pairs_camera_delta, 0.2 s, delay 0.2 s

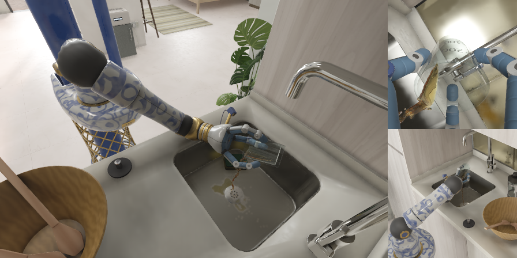R 179 57 527, 85 27 -45, -50 15 -86, 61, tips 0 -39 146, 34 19 146, -33 19 146. Camera 710, 3 -69 -72

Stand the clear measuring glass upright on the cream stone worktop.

position x=-1 y=-10 z=-9 rotation rx=-1.5 ry=+2.0 rz=-2.0 grip=-15 thumb thumb_x=+0 thumb_y=+14 thumb_z=-4 index index_x=-16 index_y=-11 index_z=-5 middle middle_x=+16 middle_y=-10 middle_z=-5
